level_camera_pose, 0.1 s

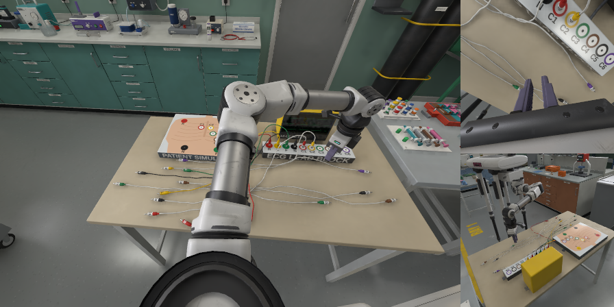R 361 500 452, -2 100 4, 70 -1 71, 17. Base. Camera 1468, 0 74 68, 100 0 0
R590625363498600504570499571017 B500500500

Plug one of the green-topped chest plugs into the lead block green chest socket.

R585626355519597487555500583017
